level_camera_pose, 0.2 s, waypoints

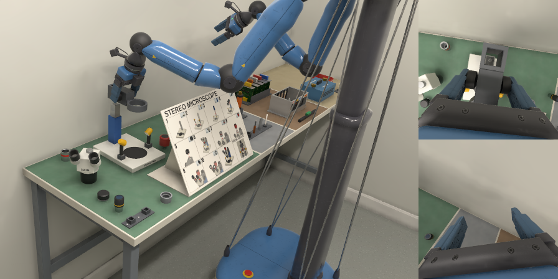R 88 487 1970, -69 64 33, 9 -38 92, 94. L -241 625 1503, -27 94 21, 62 0 78, 80. Base. Camera 857, 5 46 89, 99 -11 0
R522622743431564533509462592094 L440656626473594521562500578080 B500500500

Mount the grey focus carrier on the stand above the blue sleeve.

R522622742 L440657626473594521562500578070
